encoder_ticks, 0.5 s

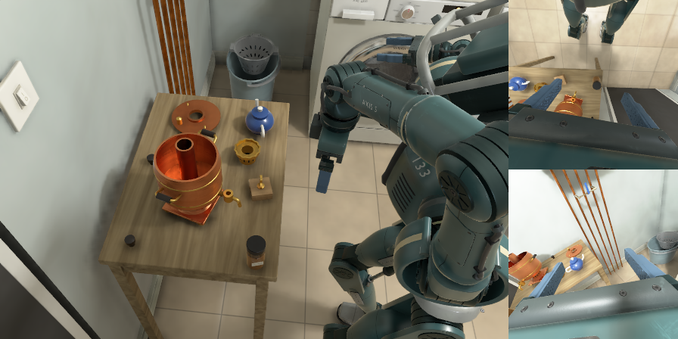R joints -31 9 90 130 -85 73 -30, 203 -535 294, 96 -12 -25, -17 -97 -17, 110. L joints 170 12 -131 117 163 -65 55, 284 50 411, 0 0 -100, 0 100 0, 110. Torso joints 443. Base. Camera 278 612 1074, 17 -60 -79, -96 -29 2
1693,2146,3068,3523,1085,2877,1709,110,3978,2181,553,3384,3902,1305,2674,110,443,0,0,2048

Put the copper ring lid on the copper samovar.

1693,2145,3070,3525,1086,2877,1709,110,3979,2182,553,3386,3902,1305,2674,110,443,-1,-25,2066
